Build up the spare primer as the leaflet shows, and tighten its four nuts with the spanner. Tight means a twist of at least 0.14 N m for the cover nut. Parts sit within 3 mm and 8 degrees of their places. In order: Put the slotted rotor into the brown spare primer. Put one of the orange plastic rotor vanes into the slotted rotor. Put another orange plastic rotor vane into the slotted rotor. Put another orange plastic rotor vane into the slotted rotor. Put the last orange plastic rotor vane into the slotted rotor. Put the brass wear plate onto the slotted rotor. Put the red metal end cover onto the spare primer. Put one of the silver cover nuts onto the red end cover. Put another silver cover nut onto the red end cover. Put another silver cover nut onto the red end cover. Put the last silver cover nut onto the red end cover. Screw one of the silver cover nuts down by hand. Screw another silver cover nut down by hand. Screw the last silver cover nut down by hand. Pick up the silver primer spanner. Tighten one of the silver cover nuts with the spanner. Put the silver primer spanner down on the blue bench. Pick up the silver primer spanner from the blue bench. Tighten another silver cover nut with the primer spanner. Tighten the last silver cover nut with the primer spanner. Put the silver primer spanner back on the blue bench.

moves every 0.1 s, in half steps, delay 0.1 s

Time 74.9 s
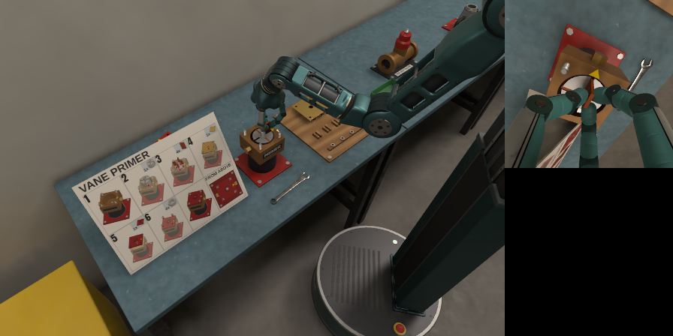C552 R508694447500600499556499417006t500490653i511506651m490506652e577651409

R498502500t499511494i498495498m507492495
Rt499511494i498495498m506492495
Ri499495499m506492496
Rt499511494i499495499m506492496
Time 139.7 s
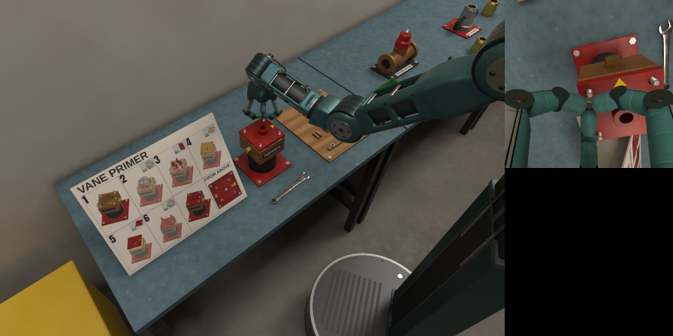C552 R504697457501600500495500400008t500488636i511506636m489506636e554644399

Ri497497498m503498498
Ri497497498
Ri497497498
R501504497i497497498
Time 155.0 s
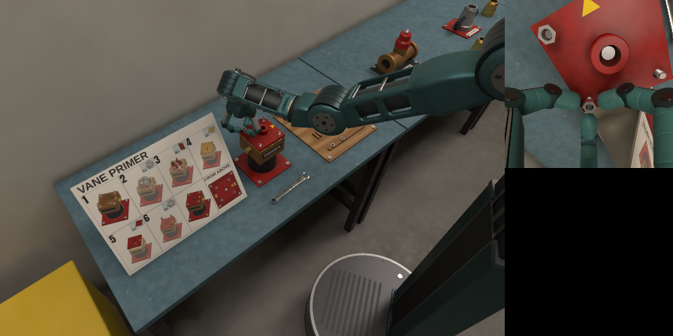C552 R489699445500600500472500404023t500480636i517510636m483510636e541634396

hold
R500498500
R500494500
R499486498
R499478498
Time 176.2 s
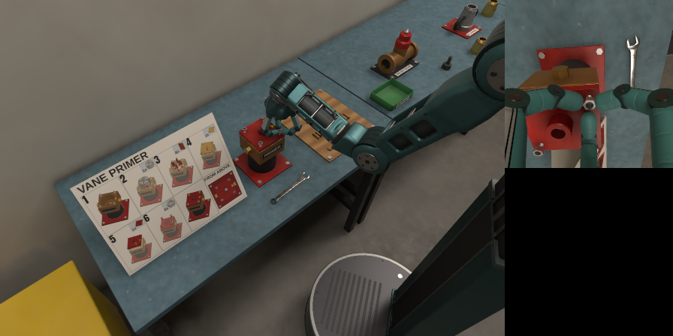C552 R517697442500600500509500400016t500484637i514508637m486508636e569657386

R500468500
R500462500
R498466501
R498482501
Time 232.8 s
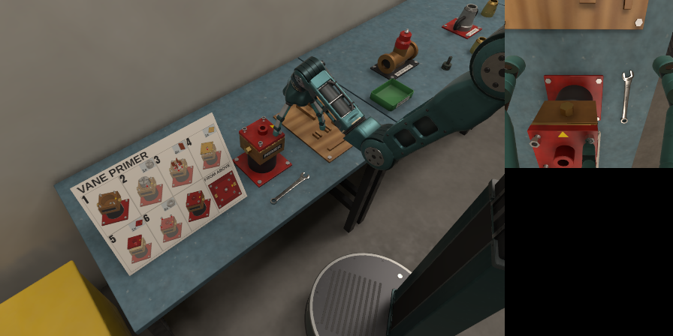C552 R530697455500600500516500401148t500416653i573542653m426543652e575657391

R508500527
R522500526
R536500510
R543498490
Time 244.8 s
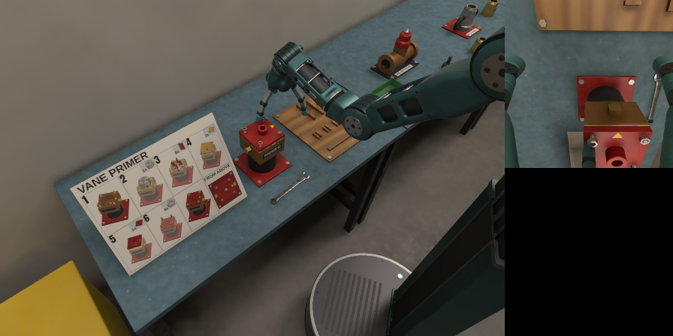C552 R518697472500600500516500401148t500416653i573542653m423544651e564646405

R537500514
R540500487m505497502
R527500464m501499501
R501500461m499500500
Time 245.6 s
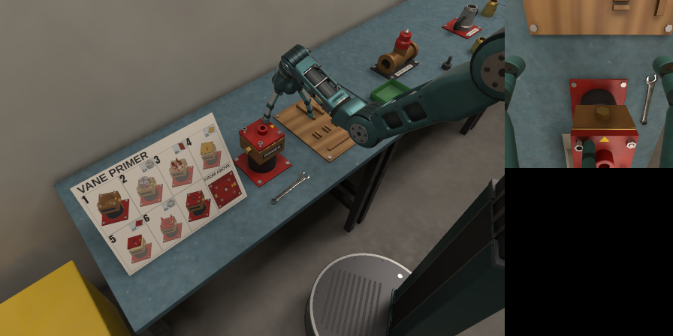C552 R521697467500600500516500401148t500416653i573542653m427542653e566649401

R484500525
R496498529
R509498531
R526500525m505497502
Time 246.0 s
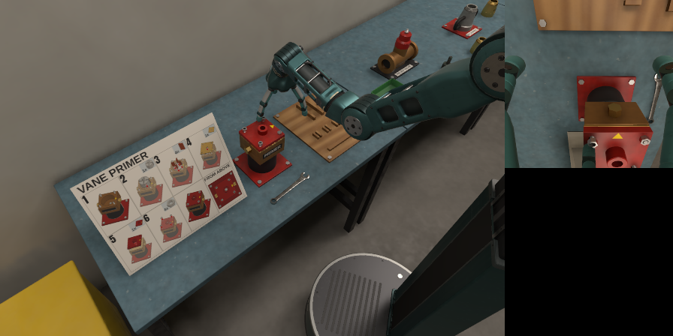C552 R518697472500600500516500401148t500416653i573542653m423544650e564646405

R537502514m505497503
R538500488m505497502
R531500463m503498502
R503500461m499500500
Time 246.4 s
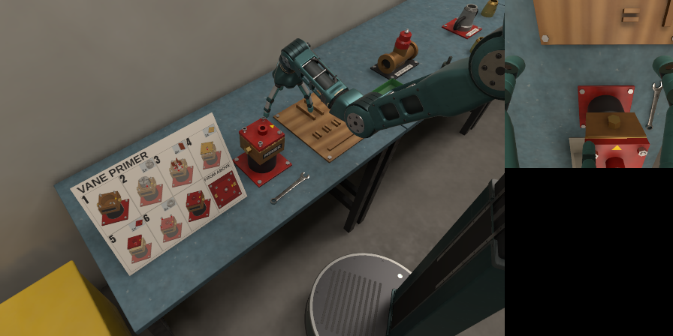C552 R525697472500600500516500401148t500416653i573542653m428541653e569650402

R475500473
R464500490
R467500504
R476500515
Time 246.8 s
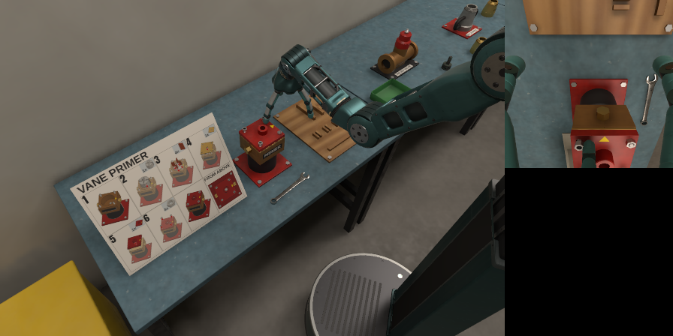C552 R521697467500600500516500401148t500416653i573542653m427542653e566649401

R484498525
R496500529
R509500531m504498501
R526500525m505497502
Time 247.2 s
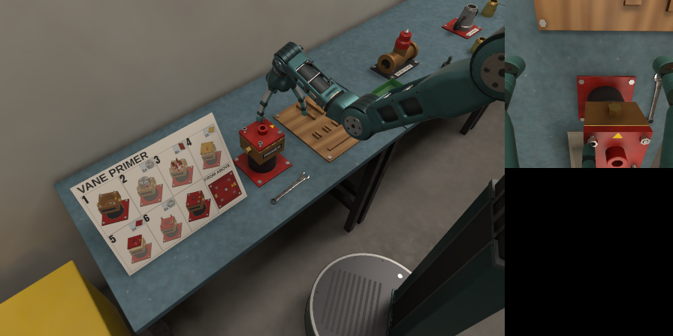C552 R518697472500600500516500401148t500416653i573542653m424544651e564646405

R537500514m505497502
R538500488
R532500465m501500500
R517500470m499501500
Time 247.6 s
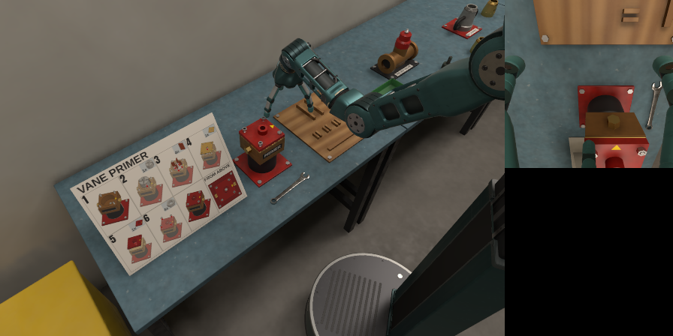C552 R525697473500600500516500401148t500416653i573542653m428541653e569650402

R504500488
hold
hold
hold
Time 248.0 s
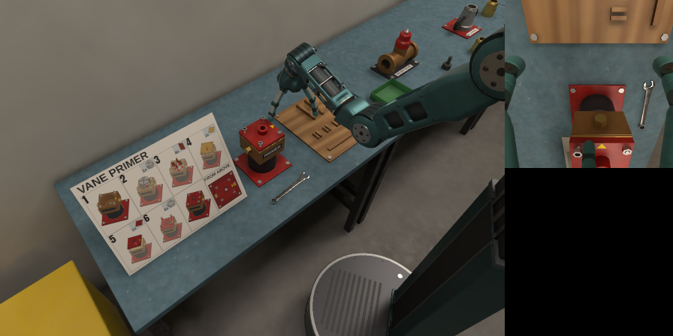C552 R527697470500600500516500401148t500416653i573542653m427542653e570651401

hold
R483498489
R468498482
R464500490
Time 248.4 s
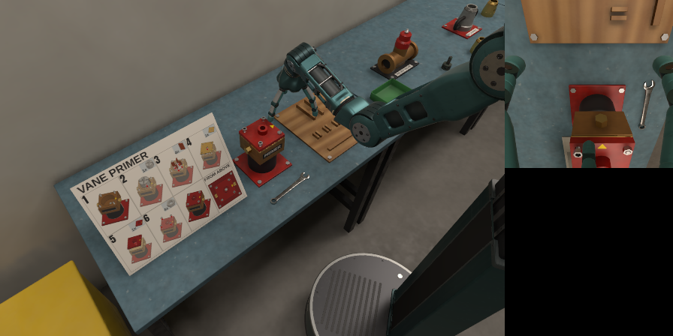C552 R525697468500600500516500401148t500416653i573542653m427542653e568651401

R468500501
R475500513
R484500525m501500500
R498500529m502499500
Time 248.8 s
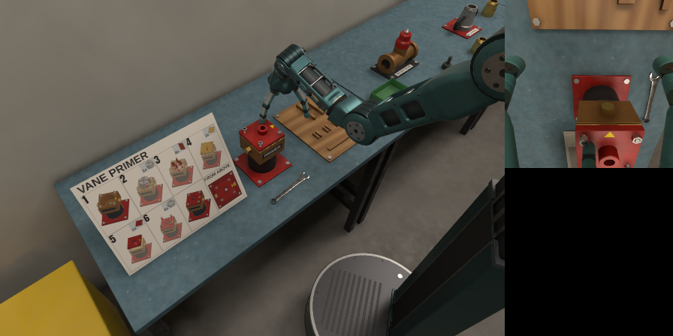C552 R519697469500600500517500401148t500416653i573542653m425543652e564648403

R510500528m503498501
R526500525m505497502
R537500514m505497502
R540500487m505497502
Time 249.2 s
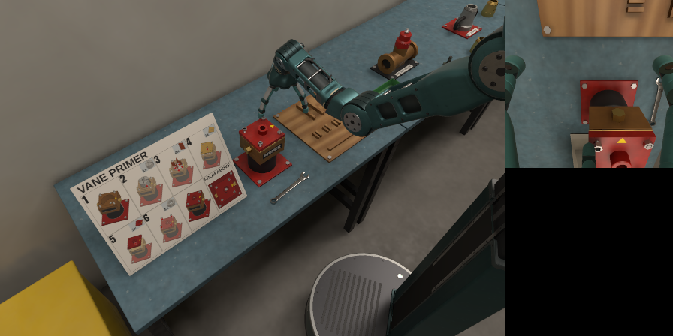C552 R521697475500600500516500401148t500416653i573542653m426543652e566647406

R529500462m501500500
R501500461m499501500
R475500473
R464500490
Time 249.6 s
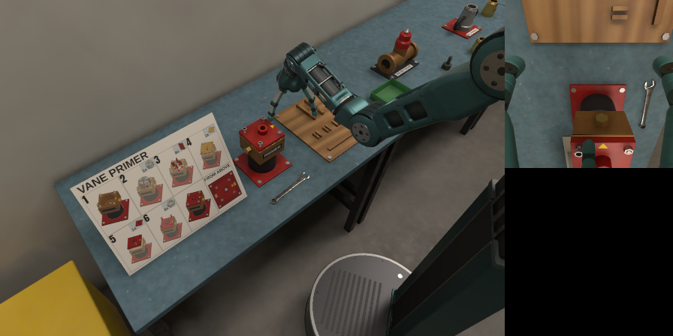C552 R524697468500600500516500401148t500416653i573542653m427542653e568651400

R467500504
R476498515
R483500523
R496500529
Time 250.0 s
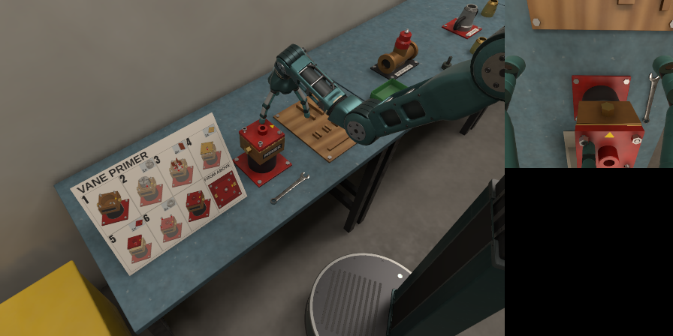C552 R519697469500600500517500401148t500416653i573542653m425544652e564648403

R509500531
R527500526m504498502
R540500515m505497502
R540500487
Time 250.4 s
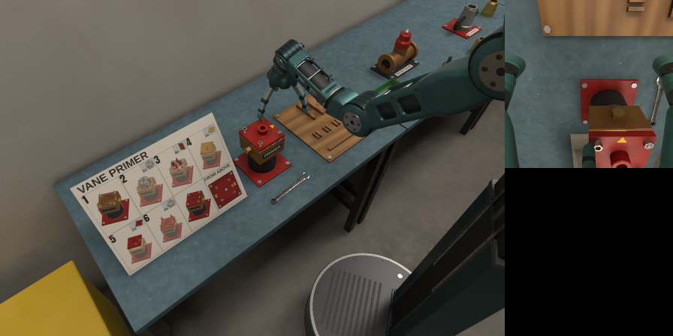C552 R521697475500600500516500401148t500416653i573542653m426543652e566647406

R527500462m501499500
R501500461m499500500
R475500473
R464500490
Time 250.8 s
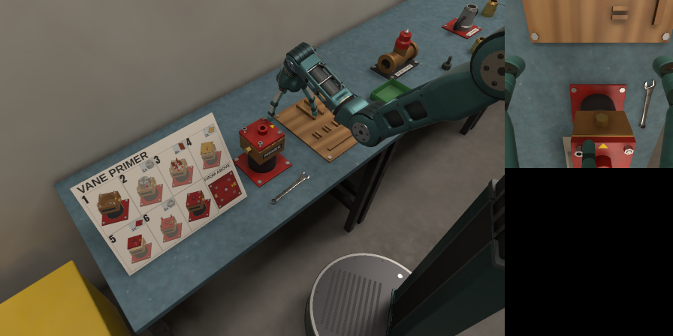C552 R525697468500600500516500401148t500416653i573542653m428542653e568651400

R467500504
R476500515
R485498523
R498500529
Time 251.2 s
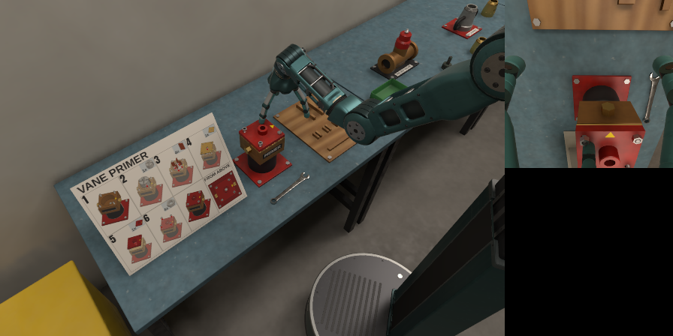C552 R518697469500600500517500401148t500416653i573542653m424544651e564648403

R509500531
R524500525m505497502
R537500514m506497502
R540500487m506497502
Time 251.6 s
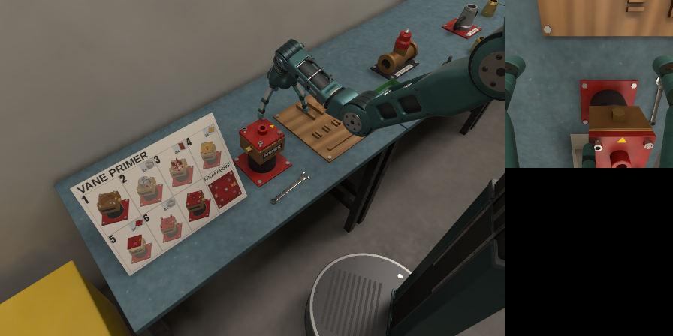C552 R521697474500600500516500401148t500416653i573542653m426543652e566647406

R529500462m501500500
R503500461m499501500
R475500473
R464500490
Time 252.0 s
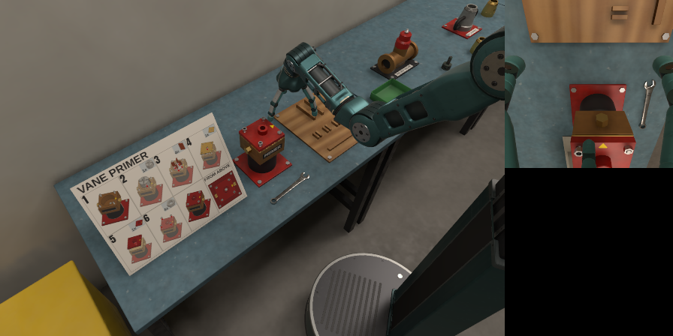C552 R525697468500600500516500401148t500416653i573542653m428542653e568651400

R467502504
R476500515
R486498524m501500500
R498498529
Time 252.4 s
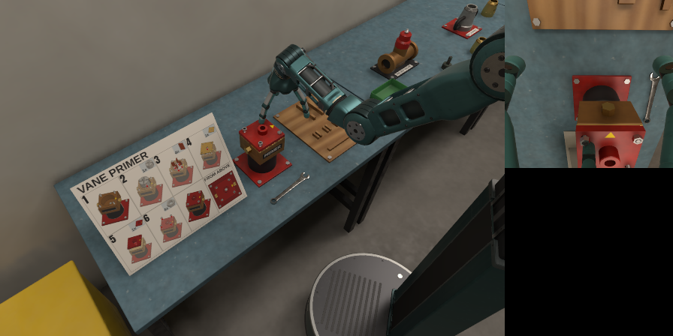C552 R519697469500600500517500401148t500416653i573542653m425543652e564648403

R510500528
R526502525m504497502
R538500516m506497503
R540500487m507496503
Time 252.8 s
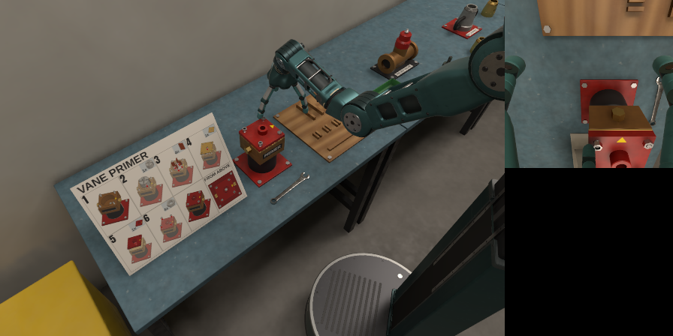C552 R521697475500600500515500401148t500416653i573542653m424544651e566647406

R529500462m502499501
R503500461
R475500473m498501499
R464500490
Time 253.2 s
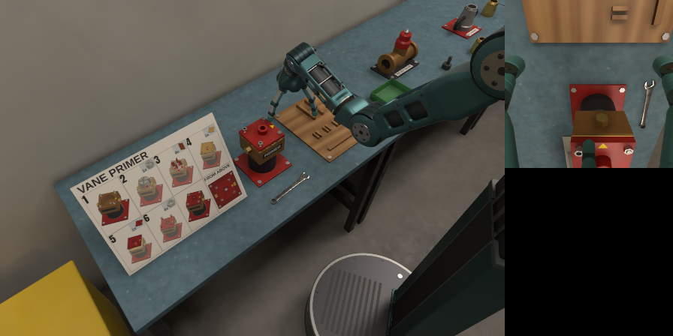C552 R525697468500600500516500401148t500416653i573542653m428542653e568651400

R467502504
R476500515
R485498523
R498498529
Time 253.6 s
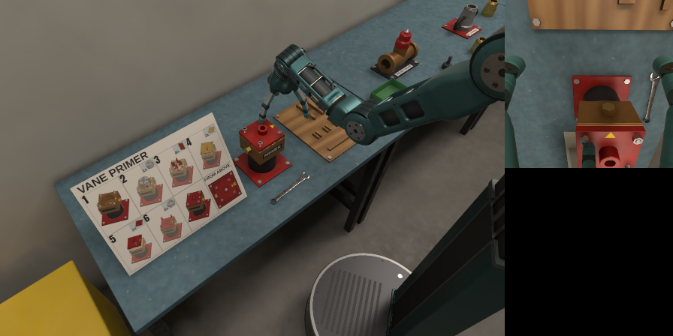C552 R519697469500600500516500401148t500416653i573542653m425544651e564648403

R510500528m503498502
R526500525
R537502514m506497503
R540502487m506496503
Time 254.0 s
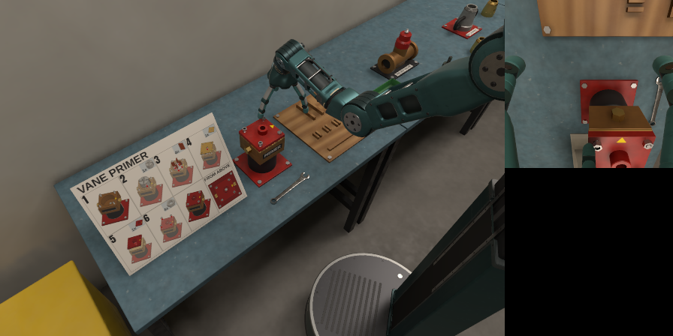C552 R522697475500600500515500401148t500416653i573542653m426543652e566647406

R529500462m502499501
R503498461
R475500473m498501499
R464500490
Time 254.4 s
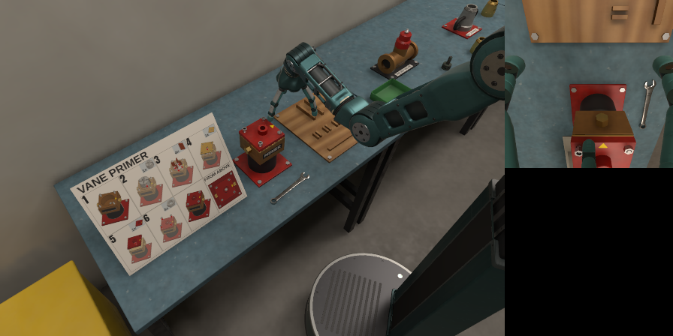C552 R525697468500600500516500401148t500416653i573542653m428541653e568651400

R467502504
R476500515
R484498525
R498500529
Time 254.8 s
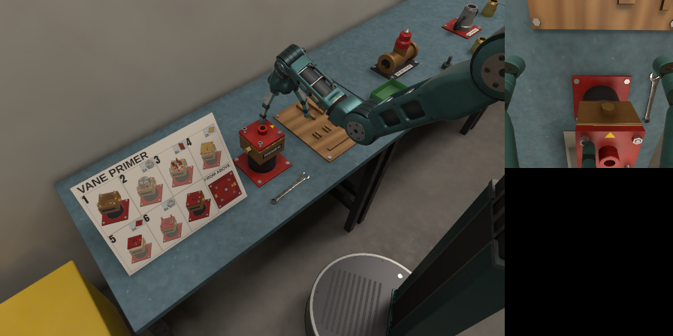C552 R519697469500600500517500401148t500416653i573542653m424544651e564648403

R510500528m504498501
R525500523
R537500514m506497502
R538500486m504498502
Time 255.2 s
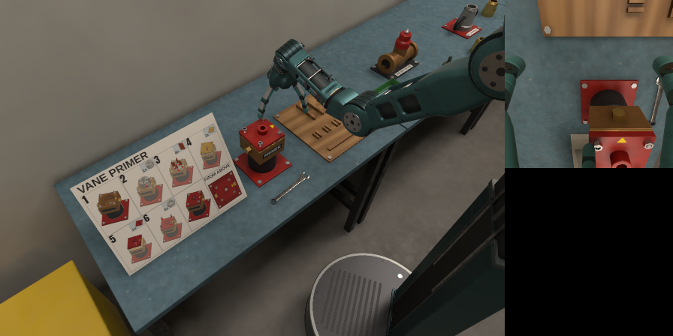C552 R521697475500600500516500401148t500416653i573542653m426543652e566647406

R529500464m501499501
R517500470m499500500
hold
hold
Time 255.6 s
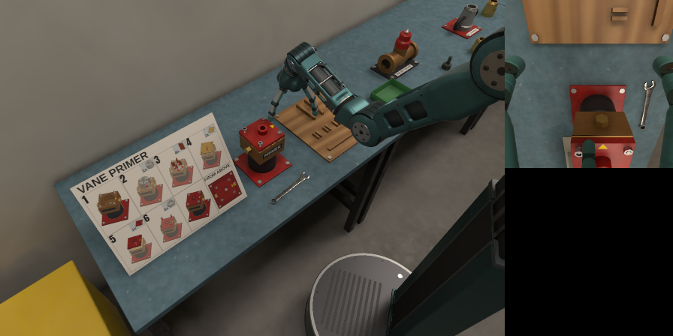C552 R527697470500600500516500401148t500416653i573542653m428542653e570651401

hold
hold
hold
R485500488
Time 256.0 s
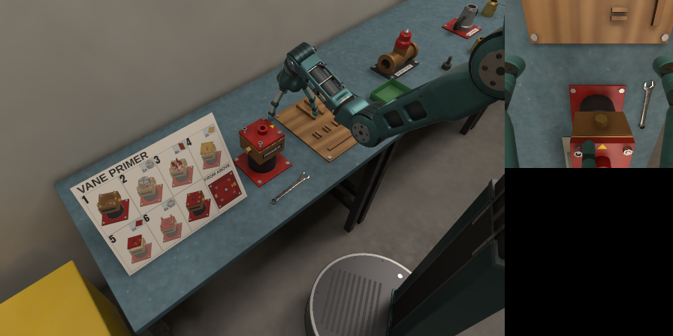C552 R527697470500600500516500401148t500416653i573542653m428542653e570651401

R470500483
R464500490
R468500501
R475500513
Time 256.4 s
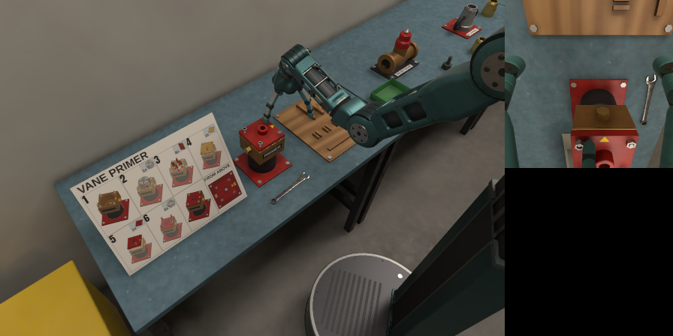C552 R521697467501600499517499401148t500416653i573542653m427542652e566649401

R484498525
R496500529
R509500531
R527500526m504497502
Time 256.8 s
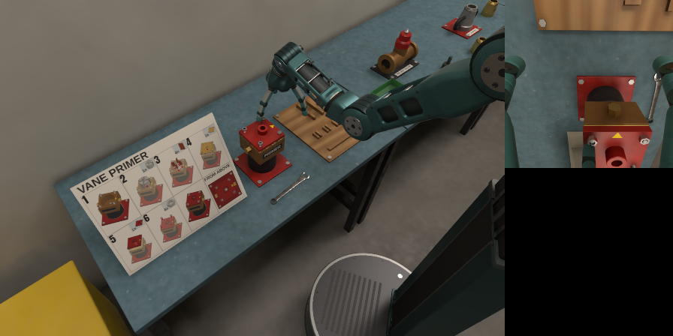C552 R518697472500600500516500401148t500416653i573542653m424544651e564646405

R540500515m505497503
R540500487m505497502
R527500462m501500501
R501500461m499500500
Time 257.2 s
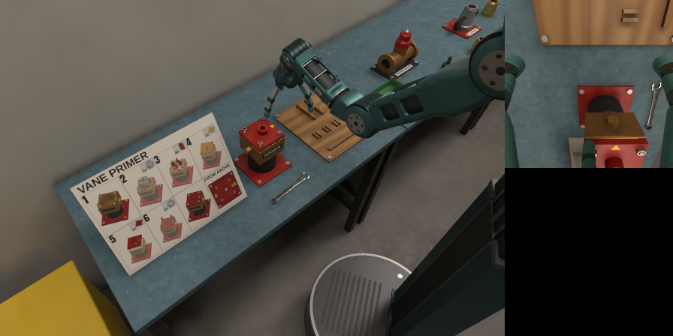C552 R526697472500600500516500401148t500416653i573542653m429541653e569650402

R475500473m498501499
R464500490
R469502503
R478500515
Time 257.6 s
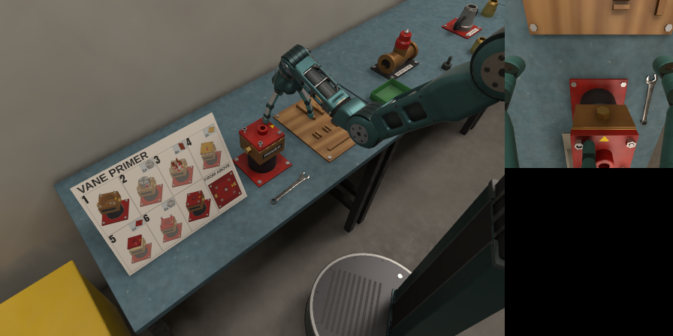C552 R521697467500600500516500401148t500416653i573542653m427542652e566650401

R484498525
R496498529
R508500529m504498502
R526502525
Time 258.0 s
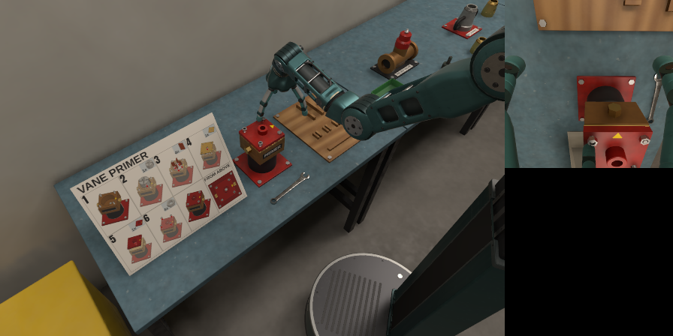C552 R518697472500600500516500401148t500416653i573542653m423544651e564646405

R538500516m506497503
R540500487m507496503
R529500462m502499501
R503500461m499500500
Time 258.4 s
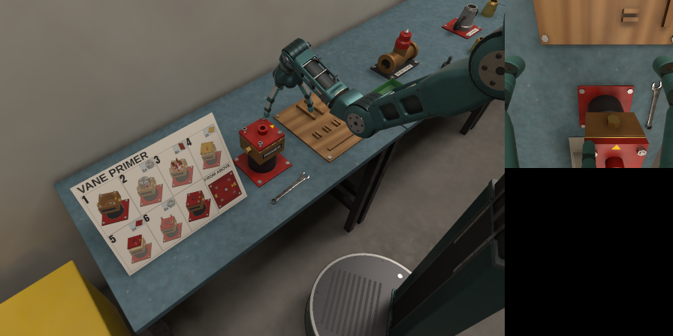C552 R526697471500600500516500401148t500416653i573542653m429541653e569650402

R475500473m498501499
R464500490
R467502504
R476500515
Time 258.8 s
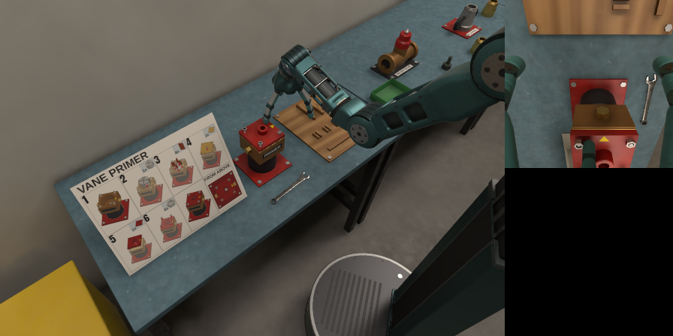C552 R521697467500600500516500401148t500416653i573542653m427542653e566649401

R486498524
R498498529
R508500529
R525500527m505497503
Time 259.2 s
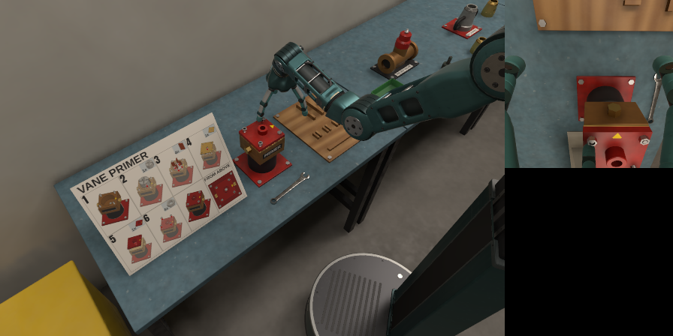C552 R518697472500600500516500401148t500416653i573542653m423544651e564646405

R538502516m506497503
R541500489m507496503
R529500464m502499501
R503500461m499500500
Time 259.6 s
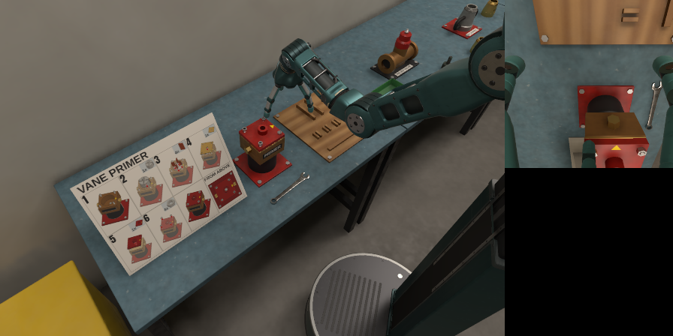C552 R526697471500600500516500401148t500416653i573542653m429541653e569650402

R475500473m498501499
R464500490
R467502504
R475500513
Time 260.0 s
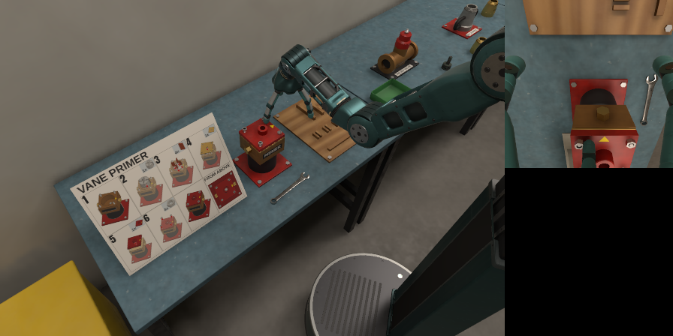C552 R522697467501600500516499401148t500416653i573542653m429541653e566650401

R481498524
R494500530
R509500531
R526500525m504498502
